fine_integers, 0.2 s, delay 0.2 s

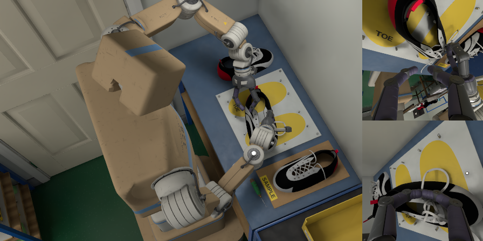R 459 13 65, 46 45 -76, -25 -76 -60, 0, tips 0 -8 130, 0 5 132. L 383 89 118, -15 -55 -82, 63 -69 35, 20, tips 0 19 146, 0 -18 147. Base. Camera 51 -580 1660, 5 43 -90, 92 -37 -12
45892,1319,6463,-24512,5276,-5059,0,0,-827,13047,0,482,13175,38268,8884,11844,24645,8264,-4527,1966,0,1857,14605,0,-1769,14654,0,0,0

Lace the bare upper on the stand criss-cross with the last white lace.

45931,1064,6321,-24505,5288,-5062,0,0,-525,12846,0,-118,12774,38264,8886,11839,24636,8260,-4530,2017,0,1882,14613,0,-1806,14665,6,-4,0
